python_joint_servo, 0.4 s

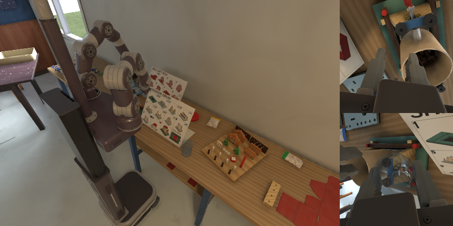R joints -32 -8 88 65 96 20 -61, 401 115 266, 30 58 -76, 16 -81 -56, 49. L joints 7 21 31 102 0 27 -126, 409 237 258, -1 -1 -100, -88 48 0, 33. Torso joints 916. Base. Camera -285 -753 993, 57 50 -65, 66 -75 0
right.servo_j([-0.557, -0.139, 1.543, 1.135, 1.668, 0.343, -1.069])
right.gripper.move(0.049)
left.servo_j([0.129, 0.358, 0.544, 1.781, 0.006, 0.466, -2.200])
left.gripper.move(0.033)
torso.move(0.916)
base.move(0.000, 0.000, 0.000)

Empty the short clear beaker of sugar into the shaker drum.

right.servo_j([-0.557, -0.136, 1.541, 1.134, 1.667, 0.343, -1.068])
right.gripper.move(0.045)
left.servo_j([0.130, 0.359, 0.544, 1.779, 0.008, 0.466, -2.204])
